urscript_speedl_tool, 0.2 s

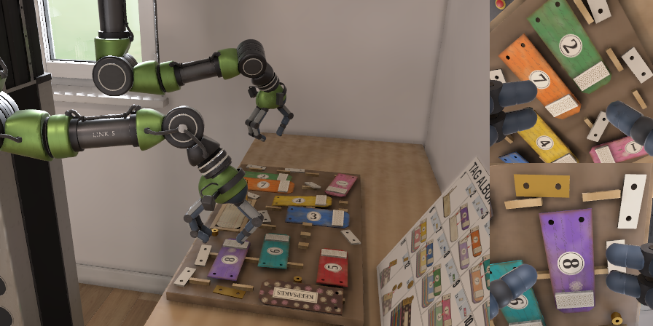R -36 488 819, 0 100 0, -98 0 21, 50, tips 0 -34 131, 12 33 133, -12 33 133. L 74 436 1286, -1 100 0, 80 0 60, 50, tips 0 35 131, 12 -33 132, -12 -33 132. Base. Camera 583, 0 37 93, 100 -1 0

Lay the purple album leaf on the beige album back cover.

speedl(in_tool([0.027, 0.002, 0.040, 0.00, 0.00, 0.00]), a=5) # right
rq_move(152) # right
set_thumb([0.000, 0.000, 0.000]) # right
set_index([0.000, 0.000, 0.000]) # right
set_middle([0.000, 0.000, 0.000]) # right
speedl(in_tool([0.000, 0.000, 0.000, 0.00, 0.00, 0.00]), a=5) # left
rq_move(153) # left
set_thumb([0.000, 0.000, 0.000]) # left
set_index([0.000, 0.000, 0.000]) # left
set_middle([0.000, 0.000, 0.000]) # left
set_base([0.000, 0.000, 0.00])
